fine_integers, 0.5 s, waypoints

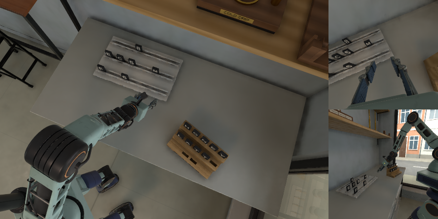R 534 274 154, 57 31 -77, 48 -88 0, 54. Base. Camera 408 -64 1147, 16 24 -96, 86 -51 1
53431,27397,15430,-27189,-6879,-9892,5382,0,0,0

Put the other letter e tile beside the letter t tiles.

50673,47153,14188,-26522,-8132,-9630,5382,-4,-3,0
